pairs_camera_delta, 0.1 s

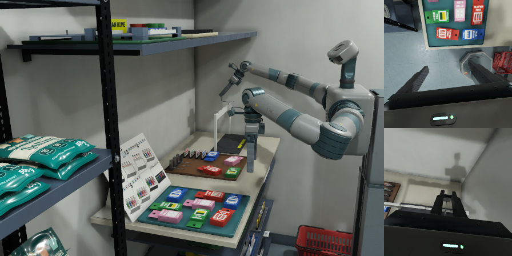R 208 -235 2629, -60 69 40, 32 -25 91, 24. L 233 135 1468, 2 96 26, 24 -26 94, 128. Base. Camera 788, -2 -96 -26

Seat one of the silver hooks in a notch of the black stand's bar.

R: position x=+43 y=+6 z=+24 rotation rx=+0.0 ry=+0.1 rz=-0.1 grip=-4 | L: position x=+0 y=+0 z=+0 | base forward=+0 left=+0 turn_left=+0.0
